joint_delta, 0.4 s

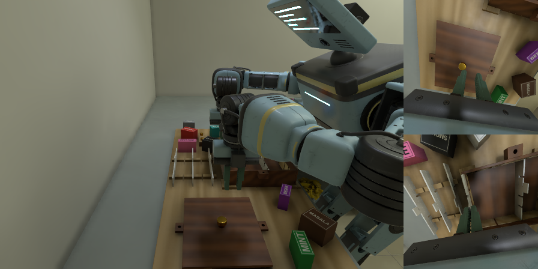R joints 112 28 -84 110 90 -95 -8, 438 -85 131, 0 1 -100, -100 1 0, 4. L joints 117 49 -89 115 94 -92 -25, 450 218 142, 0 -1 -100, -100 0 0, 21. Torso joints 435. Base. Camera 558 754 511, -4 -92 -39, -100 4 2

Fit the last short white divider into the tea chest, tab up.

R491499493501487506501502
